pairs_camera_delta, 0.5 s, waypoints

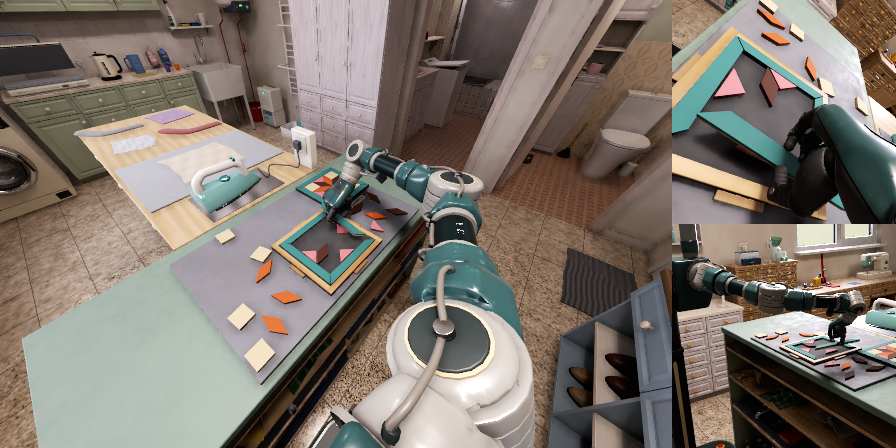R 11 -14 760, 1 72 69, -75 47 -48, 10, tips 18 29 107, 18 63 108, 6 45 63, -10 43 56, -22 41 51. Base. Head -48 44. Camera 573, 0 -72 -70

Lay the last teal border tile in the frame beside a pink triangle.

position x=+26 y=+14 z=+5 rotation rx=-0.2 ry=-5.2 rz=-5.9 grip=-10 thumb thumb_x=+0 thumb_y=+5 thumb_z=-3 index index_x=+1 index_y=-7 index_z=-3 middle middle_x=+0 middle_y=+0 middle_z=+0 ring ring_x=+0 ring_y=-1 ring_z=+0 little little_x=+1 little_y=+0 little_z=+0 | base forward=+0 left=+0 turn_left=+0.0 | head pan=+0.5 tilt=+0.1
